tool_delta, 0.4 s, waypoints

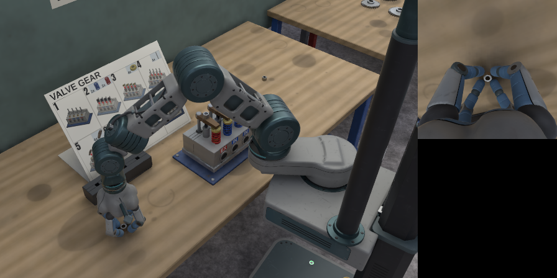R -240 978 746, 0 100 0, -95 0 32, 24, tips 0 -22 157, 22 0 157, 0 22 157, -22 0 157. Base. Camera 996, -1 67 75, 100 1 0

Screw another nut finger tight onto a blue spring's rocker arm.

R500500501500500500490t500507500i495500500m500495500r505500500 B500500500
